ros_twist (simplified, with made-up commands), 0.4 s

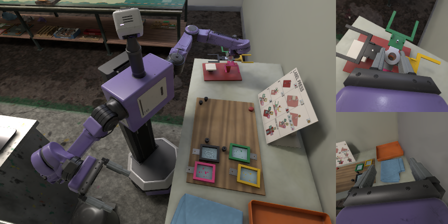R 400 -412 432, 87 34 -36, 37 -93 3, 94. L 175 752 159, -51 45 -73, 66 75 -1, 38. Base. Camera 645 -428 986, -45 45 -77, 76 65 -5

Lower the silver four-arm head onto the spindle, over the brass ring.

right_twist: {linear: {x: 0.000, y: 0.000, z: 0.000}, angular: {x: 0.00, y: 0.00, z: 0.00}}
right_gripper: {position: 0.094}
left_twist: {linear: {x: 0.001, y: 0.000, z: -0.006}, angular: {x: -0.01, y: -0.03, z: 0.08}}
left_gripper: {position: 0.000}
cmd_vel: {linear: {x: 0.000, y: 0.000}, angular: {z: 0.000}}
